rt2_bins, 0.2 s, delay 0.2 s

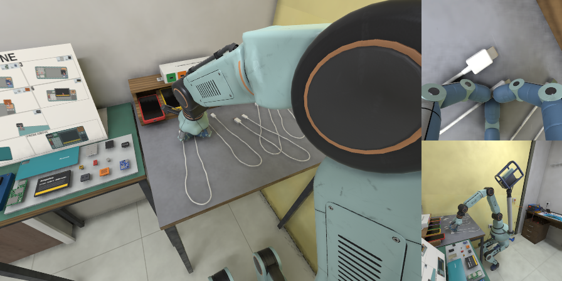R 552 57 4, 37 -6 -93, 31 -93 19, 6, tips 0 -10 133, 10 6 132, -10 6 133. Base. Head -22 47. Camera 95 179 467, 63 -26 -73, -38 -92 0

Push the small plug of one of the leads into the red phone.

0 128 128 128 128 128 128 247 128 128 128 128 128 128 128 129 128 128 128 128 128 128
